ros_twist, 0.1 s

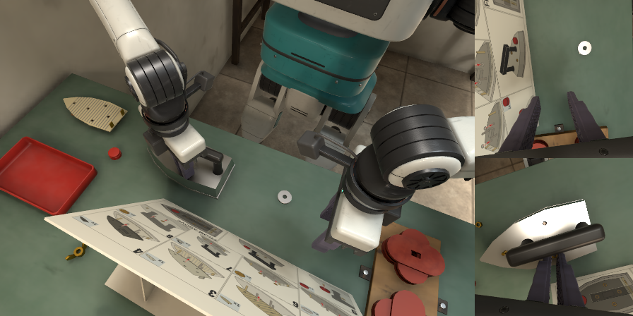R 467 -108 55, -4 1 -100, 31 95 0, 10. L 458 187 114, 0 -1 -100, -99 -14 0, 46. Base. Camera 666 118 580, -46 -24 -86, -52 85 4

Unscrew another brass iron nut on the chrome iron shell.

right_twist: {linear: {x: 0.000, y: 0.017, z: 0.000}, angular: {x: 0.00, y: 0.00, z: 2.00}}
right_gripper: {position: 0.007}
left_twist: {linear: {x: 0.000, y: 0.000, z: 0.000}, angular: {x: 0.00, y: 0.00, z: 0.00}}
left_gripper: {position: 0.046}
cmd_vel: {linear: {x: 0.000, y: 0.000}, angular: {z: 0.00}}
